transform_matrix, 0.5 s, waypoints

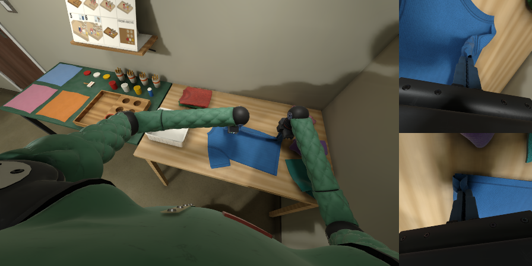R 701 -332 825, 0 0 -100, -98 -18 0, 3. L 676 -35 879, 38 10 -92, 91 11 39, 2. Base. Camera 132 14 1602, 53 13 -84, 23 -97 0
right matrix: 0.178 -0.984 0.002 0.701 -0.984 -0.178 0.000 -0.332 0.001 -0.002 -1.000 0.825; gripper: 0.003
left matrix: -0.145 0.913 0.381 0.676 0.988 0.113 0.104 -0.035 0.052 0.392 -0.919 0.879; gripper: 0.002
base: 0.000 0.000 0.000

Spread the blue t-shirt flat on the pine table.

right matrix: 0.178 -0.984 0.003 0.693 -0.984 -0.178 -0.001 -0.333 0.002 -0.002 -1.000 0.811; gripper: 0.001
left matrix: -0.348 0.828 0.439 0.642 0.937 0.301 0.175 -0.031 0.012 0.473 -0.881 0.824; gripper: 0.000
